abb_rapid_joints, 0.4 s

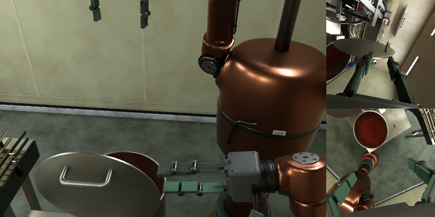R joints 162 24 117 71 22 109 120, 385 -439 1769, 0 0 -100, 0 -100 0, 138. L joints 92 39 -80 68 -12 31 -157, 706 -156 1573, 23 -95 -21, 14 -18 97, 45. Torso joints 675. Camera 1115 -2 2063, -76 -32 -57, -38 92 0
T_ROB_R: MoveAbsJ [161.5,24.1,116.7,70.8,22.1,109.4,120.2], vmax, fine, tool0;
T_ROB_R: g_MoveTo 138.0;
T_ROB_L: MoveAbsJ [92.3,39.3,-79.9,67.9,-11.8,31.2,-156.9], vmax, fine, tool0;
T_ROB_L: g_MoveTo 44.5;
Set_torso [675.2];

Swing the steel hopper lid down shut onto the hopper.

T_ROB_R: MoveAbsJ [161.6,24.0,116.7,70.9,22.0,109.4,120.2], vmax, fine, tool0;
T_ROB_L: MoveAbsJ [80.7,28.5,-63.4,61.6,-17.6,26.2,-162.5], vmax, fine, tool0;
